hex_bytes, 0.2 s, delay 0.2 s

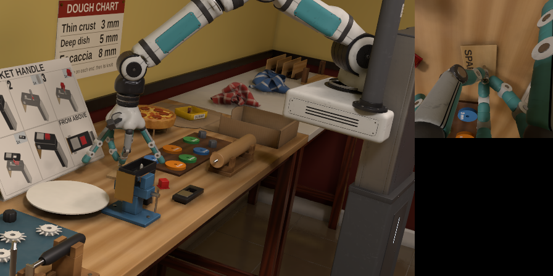R -150 590 1635, 0 100 0, -35 0 94, 9, tips 0 -11 146, 103 -33 138, 8 11 146, -7 10 146, -102 -33 138. Base. Camera 640, 4 29 95, 99 -14 0

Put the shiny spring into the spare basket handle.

7FA8007EF800800800FFF8008008007B781682A80080080080D7FA7FB800800800800800800
